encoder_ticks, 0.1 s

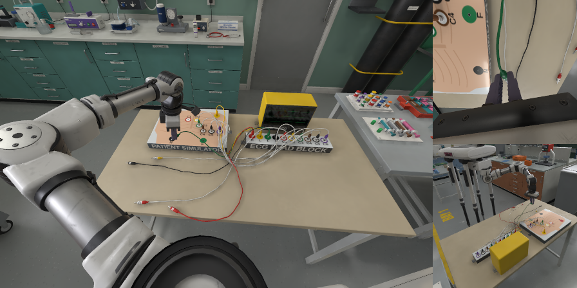R joints -49 104 98 96 -98 -85 46, 777 36 972, 3 11 -99, -100 3 -2, 11. Torso joints 678. Base. Camera 248 -17 1468, 66 -15 -74, -22 -98 0
1490,3233,3159,3146,936,1084,2568,11,678,0,0,2048

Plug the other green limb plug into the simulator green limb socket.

1461,3201,3101,3120,855,1137,2469,0,677,0,0,2048
